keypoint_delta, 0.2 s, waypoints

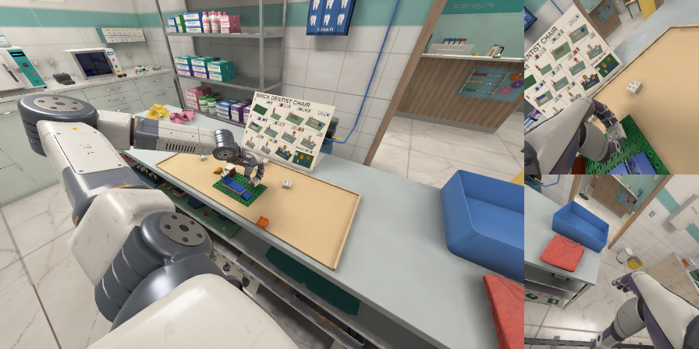R 537 211 -280, 0 100 0, 78 0 62, 96, tips 15 -12 123, 21 106 124, 4 106 125, -13 107 122, -28 104 102. L -30 458 533, 2 100 0, -66 1 -75, 25, tips 14 -27 124, 23 -67 125, 6 -68 125, -11 -43 56, -22 -41 51. Base. Head 52 39. Camera 519, 0 63 78, 100 0 0

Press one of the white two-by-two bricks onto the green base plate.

R500500500 L496508505512500511488500493t503468488i498518494m499515494r500500500l501501501 B500500500 E498500
